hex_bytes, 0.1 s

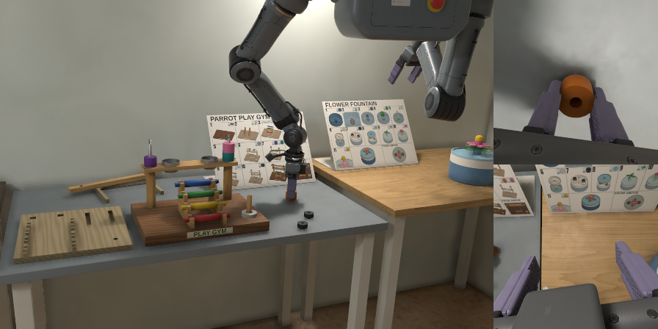R 577 180 1828, -25 87 43, 86 0 51, 94. L 181 586 1687, -1 100 0, 16 0 99, 36. Base. Camera 615, 1 28 96, 100 -3 0

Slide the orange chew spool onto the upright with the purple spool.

8008008008008008000008A27C273A800800800FEE800800800
